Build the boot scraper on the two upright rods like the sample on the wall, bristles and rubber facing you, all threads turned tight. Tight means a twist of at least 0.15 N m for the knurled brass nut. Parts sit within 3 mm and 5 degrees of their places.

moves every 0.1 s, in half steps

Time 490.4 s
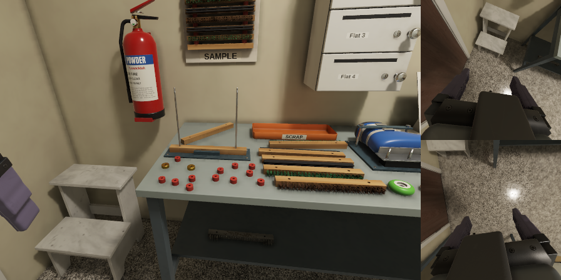C524 R431542297499598520600500504094e495441252 L337541320496579562600500507094e277450274

Re481508488
R497502499500500500500
L503500501
hold
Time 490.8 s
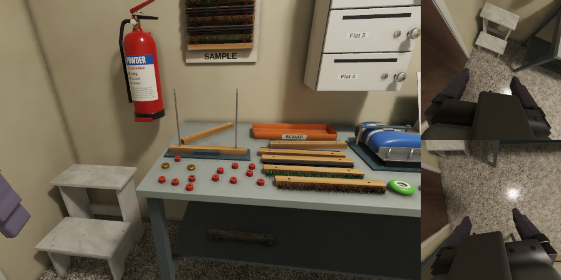C524 R430542296499598521600500504094e493442250 L337541320496579562600500507094e277450274

hold
B503497500
B509491500
B516485500
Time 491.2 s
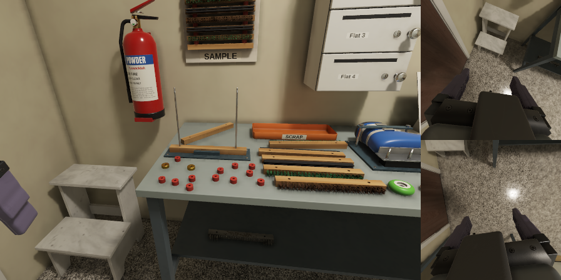C524 R433542298499598521600500504094e494442252 L340541322496579561600500507094e279450275

B521480500
B526475500
B531470500
B536465500
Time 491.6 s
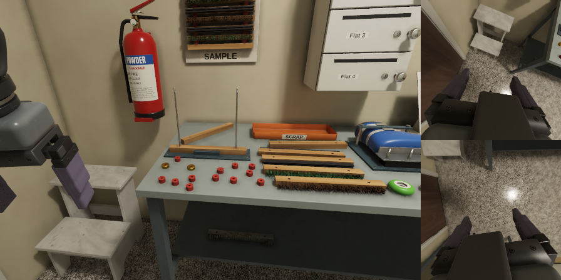C524 R446542309499598521600500504094e507442261 L353541333496579561600500507094e291450285

B540461500
B544458500
B546456500
B548454499
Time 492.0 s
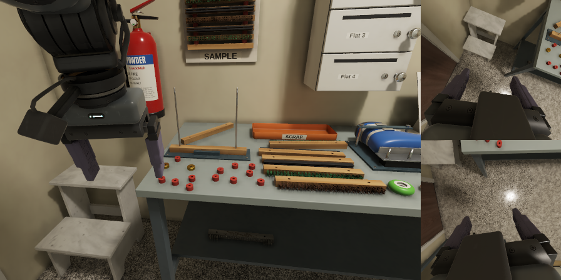C524 R468542326499598521600500504094e527442278 L375541350496579562600500507094e312450301

B549453499
B550452500
B550452500
B549453500
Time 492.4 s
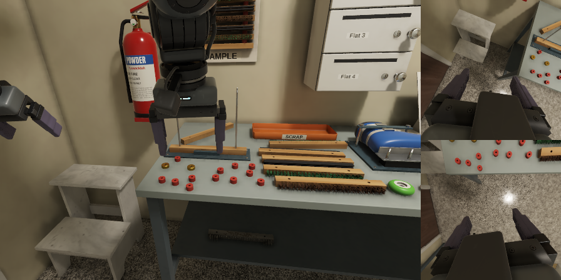C524 R492542345499598521600500504094e551442296 L399541369496579562600500506094e336450320

B547454500
B545456500
B542459500
B539463500
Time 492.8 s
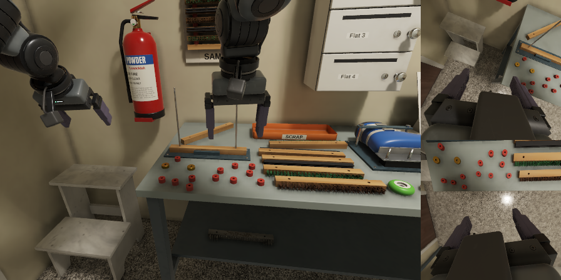C524 R514542361499598521600500504094e573442314 L421541386496579562600500506094e358450337

B535467500
B530472500
B524476500
B519481500
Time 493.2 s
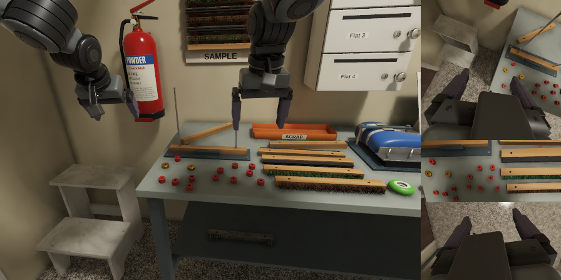C524 R527542372499598521600500504094e588442325 L434541396496579562600500506094e372450349

B514487500
B508493500
hold
hold
